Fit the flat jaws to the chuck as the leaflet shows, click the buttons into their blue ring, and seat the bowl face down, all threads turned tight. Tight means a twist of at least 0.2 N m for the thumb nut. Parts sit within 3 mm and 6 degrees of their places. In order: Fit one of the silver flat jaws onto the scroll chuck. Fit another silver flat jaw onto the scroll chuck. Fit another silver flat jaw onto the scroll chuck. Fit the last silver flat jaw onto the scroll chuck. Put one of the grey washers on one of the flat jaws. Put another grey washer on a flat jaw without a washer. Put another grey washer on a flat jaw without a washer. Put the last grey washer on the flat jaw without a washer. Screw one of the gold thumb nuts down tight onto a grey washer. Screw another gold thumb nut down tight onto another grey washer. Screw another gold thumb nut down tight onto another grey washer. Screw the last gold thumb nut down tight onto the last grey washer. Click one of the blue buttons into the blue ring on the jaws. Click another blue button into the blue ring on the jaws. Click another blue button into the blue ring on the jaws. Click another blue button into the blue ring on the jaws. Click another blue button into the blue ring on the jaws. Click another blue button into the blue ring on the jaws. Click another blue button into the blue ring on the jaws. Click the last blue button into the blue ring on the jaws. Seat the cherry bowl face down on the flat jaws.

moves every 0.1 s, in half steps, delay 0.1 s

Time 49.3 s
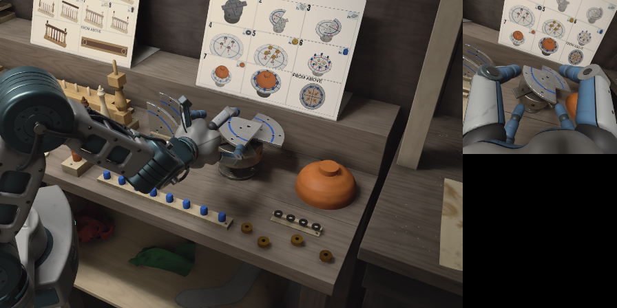C536 R493650478540534585577538449106t500437658i563500658m500562658r437500658e430580389

R508478513432462461500r499500500
R508482513434456461500m500501500
R508486515436450464500
R508488517440446466500
R506490517444440469500
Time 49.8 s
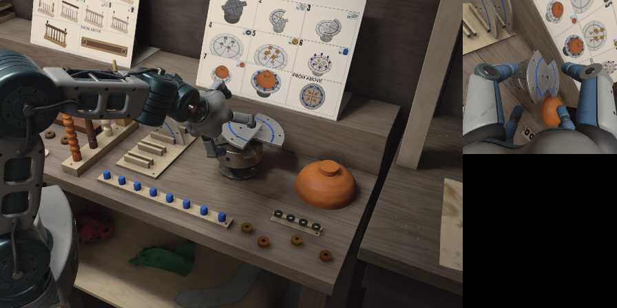C536 R495645481531567567595480476112t500434658i566500658m500565658r434500658e427575391

R506492517445436471500e535514543
R508494517447434473500
R506494517451432476500
R508496519454428480500
R508498519458424485500
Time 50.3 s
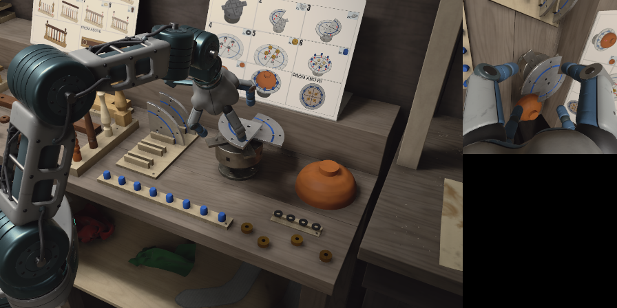C536 R497643484520588544580459544112t500434658i566500658m500566658r434500658e437578402

R508500517459424487500
R510500517461422487500
R508502519465420491500
R508504519468418496500
R510506519472416496500
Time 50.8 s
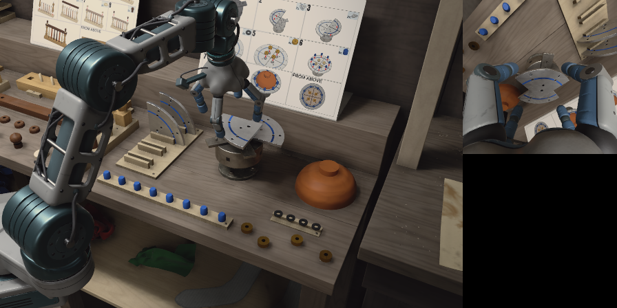C536 R498642488509597521524477595112t500434658i566500658m500566658r434500658e449582418

R510506519474416499500
R508508517478416499500
R510510519484414500500
R510514517490414501500
R510520517492418501500
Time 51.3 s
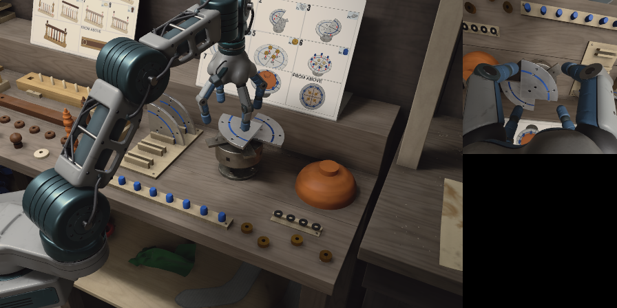C536 R500644493501600503449498586112t500434658i566500658m500566658r434500658e459588434

R508532517496432499500
R506540513498448500500
R503544506500470500500
R503542504500488500500
R502538502
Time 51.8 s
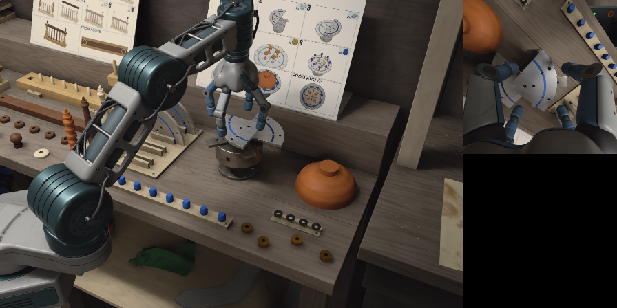C536 R502652496500600500411500546112t500434658i566500658m500566658r434500658e465596440

R500532500502500500500
R498520500
hold
hold
R499500504
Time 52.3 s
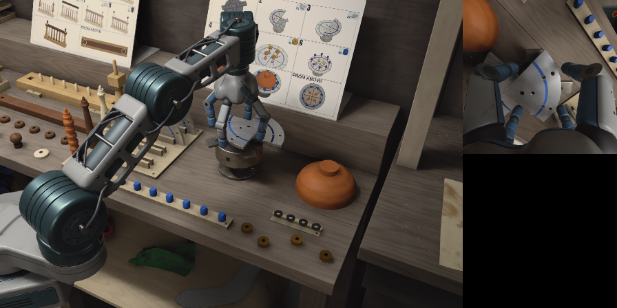C536 R502659496500600500411500545112t500434658i566500658m500566658r434500658e466603439

R499500504
R499500504
hold
hold
Rt500504500i496500500m500496500r505500500
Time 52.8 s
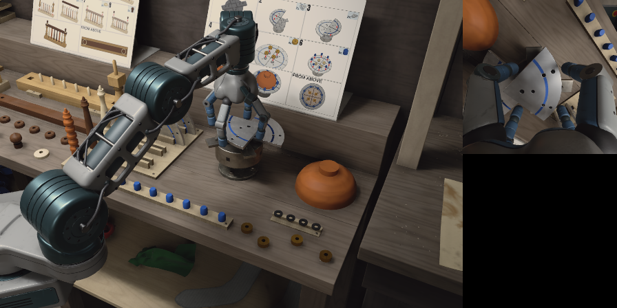C536 R502659497500600500411500545112t500434658i566500658m500566658r434500658e467603440

hold
Rm500496500r505500500
Rt500504500i496500500m500496500r505500500
Rt500504500i496500500m500495500r505500500
Rt500504500i496500500r505500500
Rt500499500i501500500m500495500r505500500
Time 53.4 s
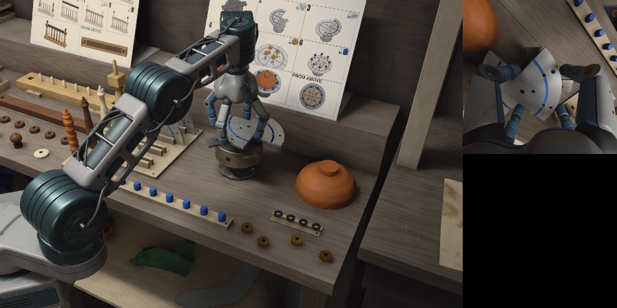C536 R502659497500600500411500545102t500440658i561500658m500560658r441500658e467603440

Rt500504499i493500499m500493499r507500499
Rt500516497i476500496m500477496r523500496
Rt500527495i461500491m500462491r537500491
R500498500t500529494i458500489m500458488r542500488
R500488502500506500500
R498478504500518500500
R497478510500538500500
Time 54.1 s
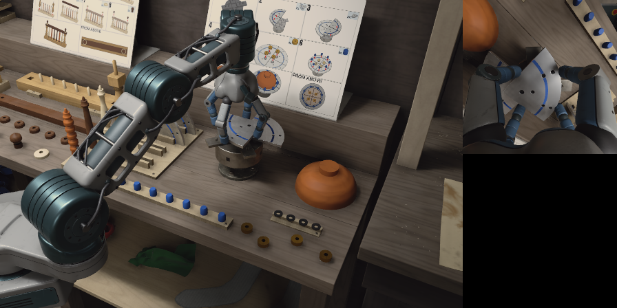C536 R502658497500600500412500548096t500442657i558500657m500557657r444500657e466602440

R496486518500556500500
R497492526500572500500
R494494533500580500500
R493496537500584500500
R493498541500584500500
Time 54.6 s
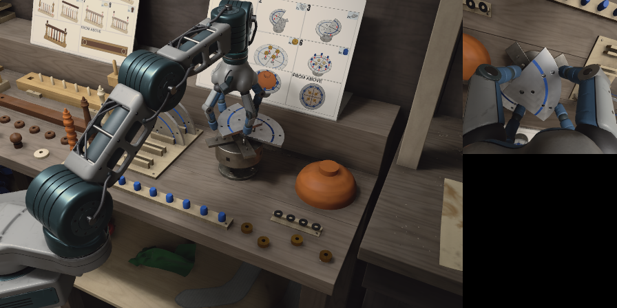C536 R501655503500600500454499589096t500442657i558500657m500556657r444500657e464598443

R493498541498584500500
R493498541498582498500
R493500539500576498500e485502536
R494504531500566498500
R495504526500548498500i460499489r542499487e485478526
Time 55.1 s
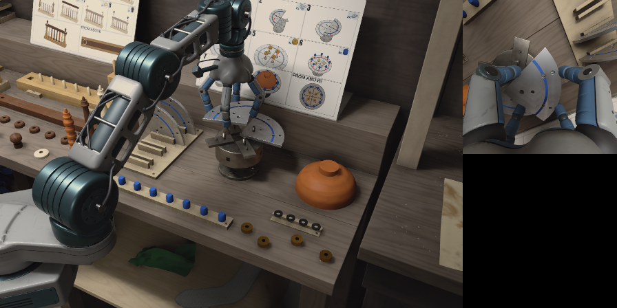C536 R499656514500600500526500597096t500442657i558500657m500556657r444500657e460598453

R498510518500532500500e492480517
R499506508500516500500i460499489r542499487
Ri460499489r542499487
Ri460499489r542499487
Ri460498489r542499487
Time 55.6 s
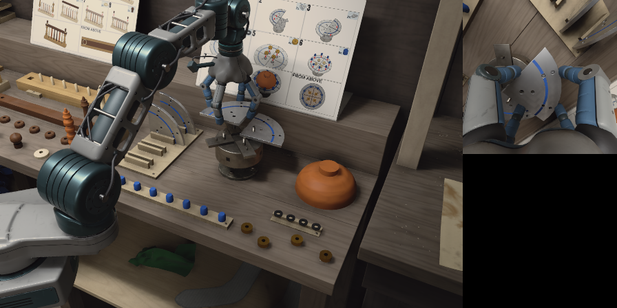C536 R499657517500600500545500589096t500442657i558500657m500557657r444500657e458595457

Ri460498489m499460488r542498487
R500502500i460498489m499460488r542498487
R500504500i460498489m499460488r542498487
R502508500500502500500i460498489m499460488r542498487
R500508500i460498489m499460488r542498487
R500510498i460498489m499460488r542498487
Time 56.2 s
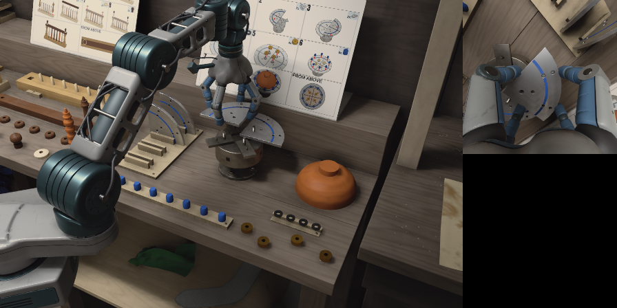C536 R499658517500600500545500589096t500442657i558500657m500556657r444500657e458595457

R500508498i460498489m499460488r542498487
R500508500500500498500i460498489m499460488r542498487
R500508502497500494500i460498489m499460488r542498487
R498508502495500489500i460498489m499460488r542498487e473498521
R496508501493500489500i460498489m499460488r542498487
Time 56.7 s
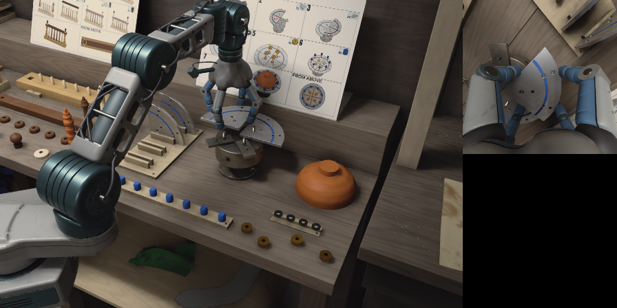C536 R499661517502600499546500589096t500441657i558500657m500556657r444500657e457596458

R498508500495500491500i460497489m499460488r542498487
R498504498i460497489m499460488r542497487
R498500498i460497489m499460488r542497487
Ri460497489m499460488r542497487
Ri460497489m499460488r542497487
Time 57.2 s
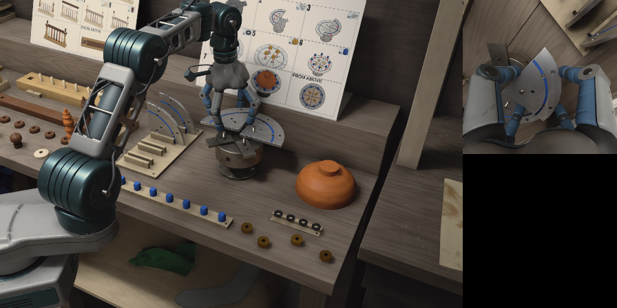C536 R499663517508600496546500589096t500441657i558500657m500556657r444500657e454594461

R500500500t500521496i469498493m499469493r532498492
Rt500507500i489499499m500489499r511499499
Rt500499500i501500500m500501500r499500500
Rt500497500i503500500m500503500r497500500
Rt500495500i505500500m500505500r495500500
Rt500493500i507500500m500509500r491500500
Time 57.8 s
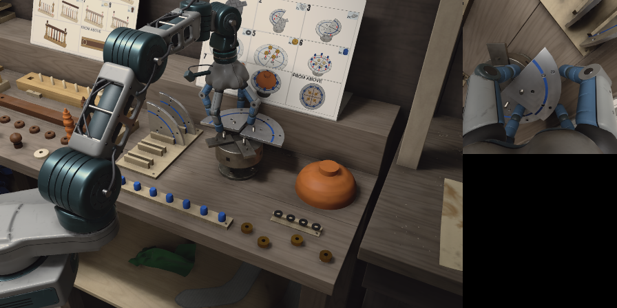C536 R499663517508600496546500589102t500439657i560500657m500559657r441500657e453594461

Rt500495500m500507500r493500500
Rt500498500i503500500m500504500
R500496500r499500500
R500482500
R500466500502500502500
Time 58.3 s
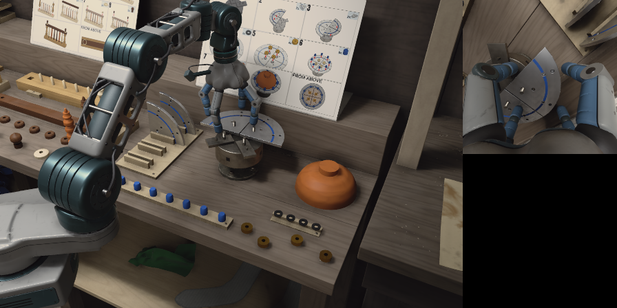C536 R499662517507600496546500589114t500433657i566500657m500566657r434500657e453594461

R500460502505500509500
R502462500506500513500
R502476496505500511500
hold
hold
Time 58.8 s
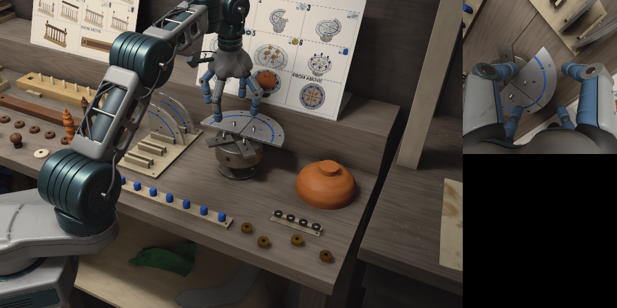C536 R499654517501600500546500589114t500433657i566500657m500566657r434500657e456596460

hold
hold
R488488502506494497500t500513500i488500500m500488500r512500500
R469478506511484493500
R438480510511470493500t500512500i488500500m500488500r512500500
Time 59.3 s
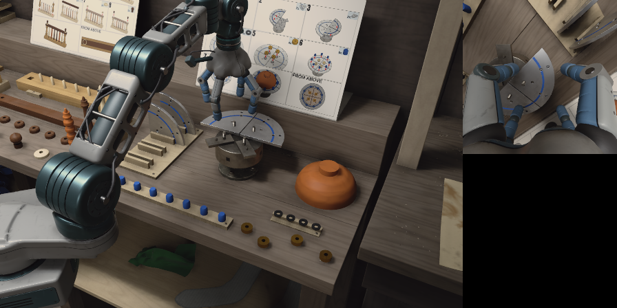C536 R497653518502600502543497590102t500440657i561500658m500561658r439500657e457598458

R411488521507458495500t500512500i488500500m500488500r512500500
R391500531500448498500t500512500i488500500m500488500r512500500
R385504532496444501500t500512500i488500500m500488500r512500500
R385510532494444503500t500512500i488500500m500488500r512500500
R385514532492446503500t500512500i488500500m500488500r512500500
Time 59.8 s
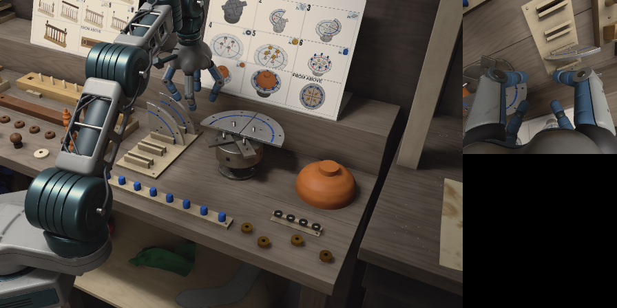C536 R472652524502600506502494600066t500459657i544500658m500544658r456500657e446598453

R397524529492452503500t500510500i488500500m500488500r512500500
R416532524492460501500t500503499i494500498m500494498r506500498
R454546512494476501500t500511496i482500493m500482493r518500493
R483552506t500503499i495500498m500494498r505500498e489560509
R500552500t500511496i484500494m500484494r516500494e493572505
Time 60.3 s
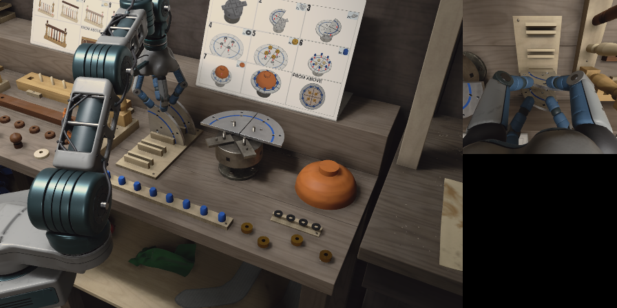C536 R451660529500600500468501595033t500473655i526500654m500526654r474500654e438600458

R502544498t500496503i506500504m500506504r494500504
R500526500t500503499i495500499m500496499r504500499
Rt500494503i509500504m500509504r491500504
Rr494500503
Ri507500503m500507503
